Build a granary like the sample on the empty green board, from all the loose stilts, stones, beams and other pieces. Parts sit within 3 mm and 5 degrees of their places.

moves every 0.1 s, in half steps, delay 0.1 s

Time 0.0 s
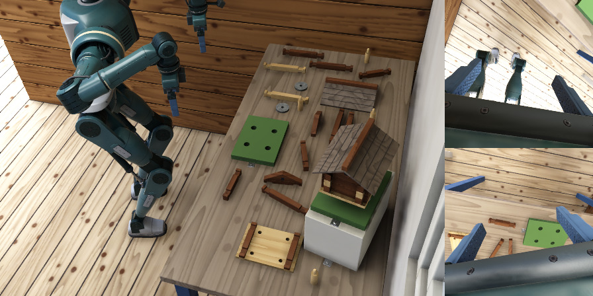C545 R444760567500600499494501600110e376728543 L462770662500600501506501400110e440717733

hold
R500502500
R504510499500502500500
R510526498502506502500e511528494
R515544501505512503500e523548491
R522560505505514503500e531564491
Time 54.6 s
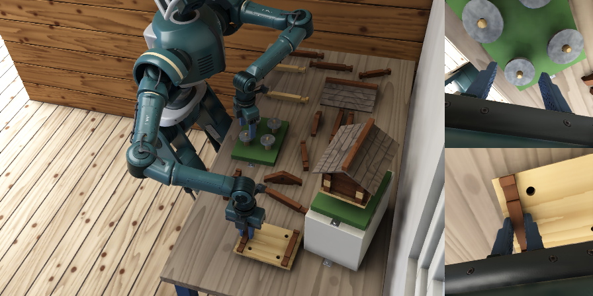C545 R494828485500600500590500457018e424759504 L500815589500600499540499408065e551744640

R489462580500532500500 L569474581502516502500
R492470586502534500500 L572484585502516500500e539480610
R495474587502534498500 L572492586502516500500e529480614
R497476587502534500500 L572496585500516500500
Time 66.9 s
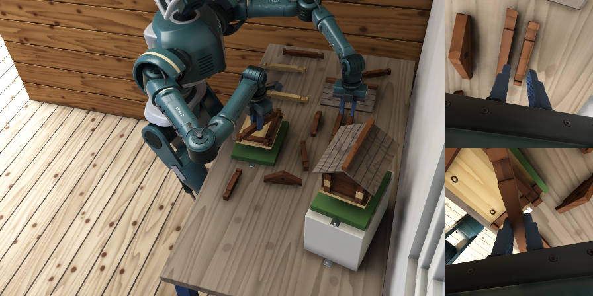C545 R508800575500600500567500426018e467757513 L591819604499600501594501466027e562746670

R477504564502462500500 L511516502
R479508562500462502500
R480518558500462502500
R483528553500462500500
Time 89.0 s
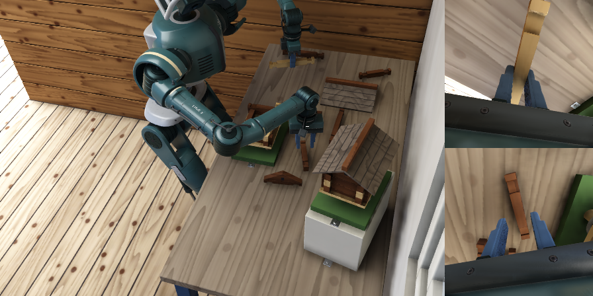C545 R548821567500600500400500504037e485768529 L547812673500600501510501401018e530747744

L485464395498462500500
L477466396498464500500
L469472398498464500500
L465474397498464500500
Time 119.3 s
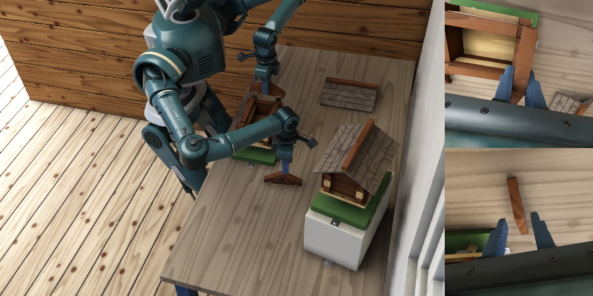C545 R529816539500600501479500402037e461761510 L517790610500600500537500593018e557719672

L494504499
hold
L500500500
R498504500 L500502500
R489520505 L502514502500500498500
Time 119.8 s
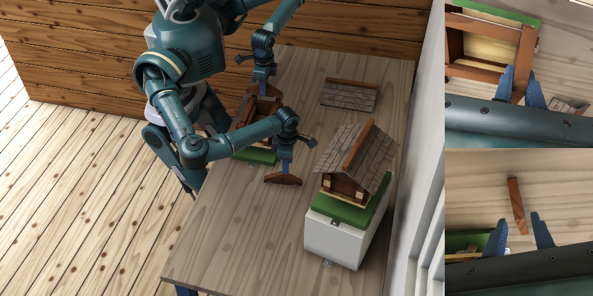C545 R529816539500600501479500402037e461761510 L516791609499600501533500594018e557719670

R481540508 L502528502
R483562506 L502534502
R492570502500502498500 L500530502
R498562500 L502526502
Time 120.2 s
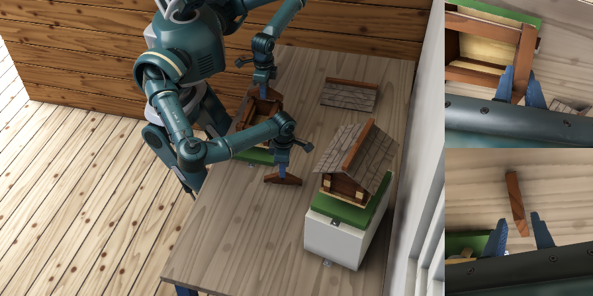C545 R527823540500600500479500402037e459764510 L516796610500600500533500594018e557721669

R500542502 L500520500
R500520500 L500512500
L500504500500500498500
hold
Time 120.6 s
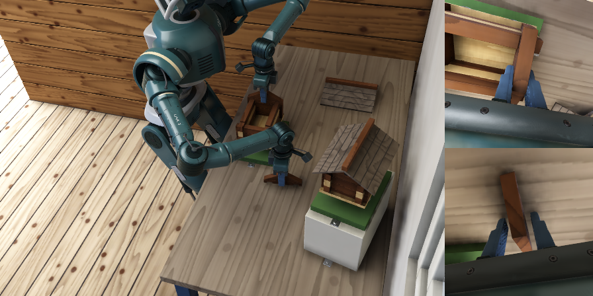C545 R527833541500600500478500403037e458768511 L516800610500600500533500594018e558723668

hold
R500500500500500500464 L500502500500500500514
hold
hold
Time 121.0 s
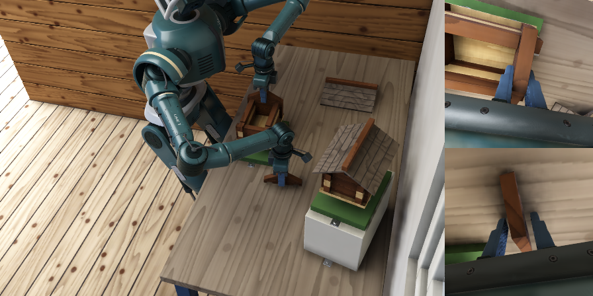C545 R526833541500600500478500403031e458768511 L516800610500600500533500594020e558723668

hold
hold
hold
R500498500 L502496500
R500484500 L500476500
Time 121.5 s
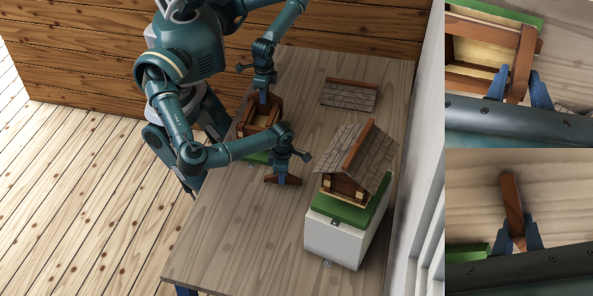C545 R526833541500600500478500403018e458768511 L516800610500600500533500594032e558723668

R500464500 L500454500
R500440502500502500500 L507442503
R498424502500504502500 L518442508
R495416507500504502500e502462491 L548464524
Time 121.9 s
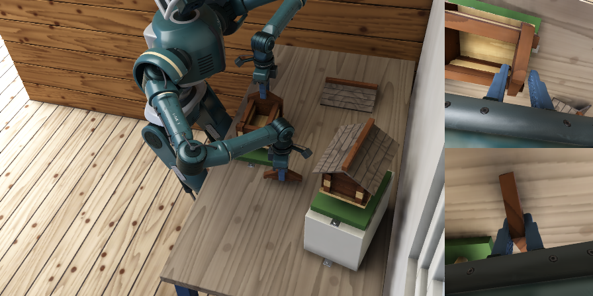C545 R526826541501600500477500403018e458766510 L517792610501600500533500594032e557719670

R492414512500504500500e505458493 L578488536500502500500
R490412519498504500500 L598506546e507520589
R485416526500506502500 L601510548e504522583
R479422533500506502500 L601514548e501526578
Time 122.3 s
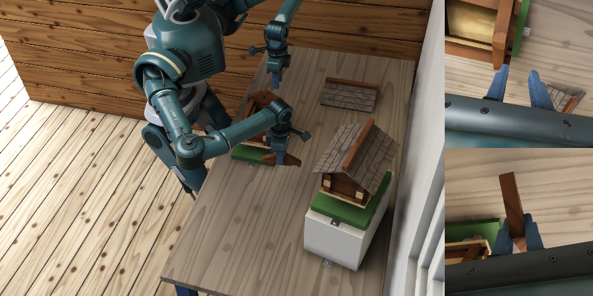C545 R525808543501600500474500403018e458758509 L531788617500600500534500594032e558721685

R473428543 L600516546e497526572
R467440554500504500500 L600518546
R464450561500504500500 L598518546
R459464566500504502500 L599520548
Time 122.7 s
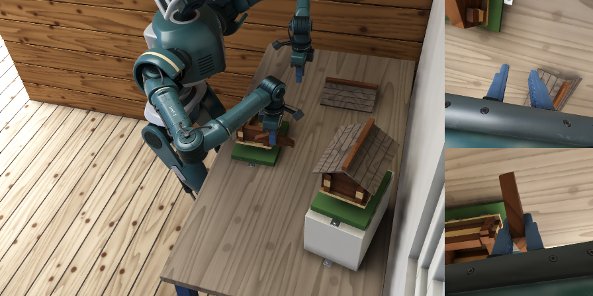C545 R519793552500600500471500404018e460752509 L552791626500600500534500594032e557726700

R454476571500504502500e518476506 L599520548500502498500
R455492573500506502500e520472506 L598522546
R456502569e523480511 L598522544
R465512555502504502500 L600524546
